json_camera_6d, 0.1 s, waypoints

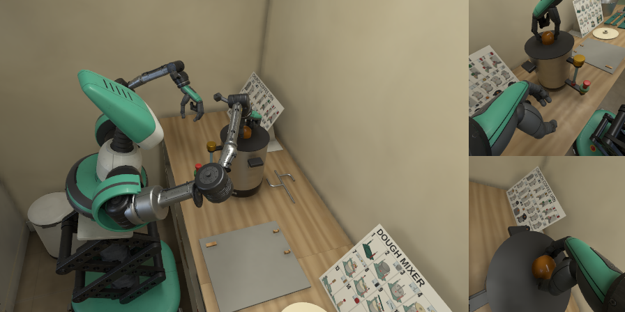R 46 -100 1287, -6 78 63, 53 -51 68, 42, tips 14 17 124, 24 74 125, 6 74 125, -10 40 62, -21 40 56. L -198 -173 1387, -24 93 27, -97 -24 -4, 37, tips 15 -20 124, 24 -73 125, 6 -73 125, -10 -40 66, -22 -39 60. Base. Camera 1034, 6 -77 -64
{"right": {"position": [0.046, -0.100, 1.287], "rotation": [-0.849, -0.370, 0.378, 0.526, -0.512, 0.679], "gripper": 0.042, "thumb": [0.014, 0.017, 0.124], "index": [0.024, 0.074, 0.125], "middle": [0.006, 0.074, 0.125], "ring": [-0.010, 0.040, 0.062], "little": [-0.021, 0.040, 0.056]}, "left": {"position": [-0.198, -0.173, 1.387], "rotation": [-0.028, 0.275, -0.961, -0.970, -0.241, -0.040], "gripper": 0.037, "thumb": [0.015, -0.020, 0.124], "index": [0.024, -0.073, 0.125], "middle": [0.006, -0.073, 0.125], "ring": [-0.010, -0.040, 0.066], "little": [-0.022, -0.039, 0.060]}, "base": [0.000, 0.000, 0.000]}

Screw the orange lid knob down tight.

{"right": {"position": [0.046, -0.100, 1.287], "rotation": [-0.061, -0.635, 0.770, 0.996, 0.009, 0.086], "gripper": 0.027, "thumb": [0.017, 0.034, 0.121], "index": [0.023, 0.065, 0.123], "middle": [0.006, 0.065, 0.123], "ring": [-0.010, 0.040, 0.058], "little": [-0.020, 0.041, 0.054]}, "left": {"position": [-0.198, -0.173, 1.388], "rotation": [-0.029, 0.274, -0.961, -0.970, -0.240, -0.040], "gripper": 0.038, "thumb": [0.016, -0.020, 0.124], "index": [0.024, -0.073, 0.125], "middle": [0.006, -0.073, 0.125], "ring": [-0.010, -0.040, 0.065], "little": [-0.021, -0.039, 0.060]}, "base": [0.000, 0.000, 0.001]}
